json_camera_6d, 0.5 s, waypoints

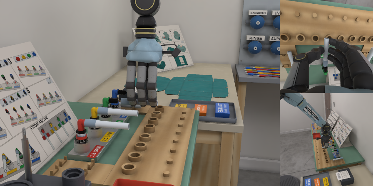R 13 16 966, -1 99 14, -21 14 -97, 8, tips 0 -17 175, 30 14 178, 0 14 178, -30 14 178. Camera 375, 0 -96 -28
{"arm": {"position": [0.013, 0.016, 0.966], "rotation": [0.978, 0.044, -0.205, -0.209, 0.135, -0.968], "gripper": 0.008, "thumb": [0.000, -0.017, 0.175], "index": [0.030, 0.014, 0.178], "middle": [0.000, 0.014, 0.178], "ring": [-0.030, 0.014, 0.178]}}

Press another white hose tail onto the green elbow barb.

{"arm": {"position": [0.012, 0.016, 0.962], "rotation": [0.978, 0.045, -0.205, -0.209, 0.132, -0.969], "gripper": 0.000, "thumb": [0.000, 0.012, 0.159], "index": [0.030, -0.003, 0.170], "middle": [0.000, -0.002, 0.171], "ring": [-0.030, -0.004, 0.170]}}
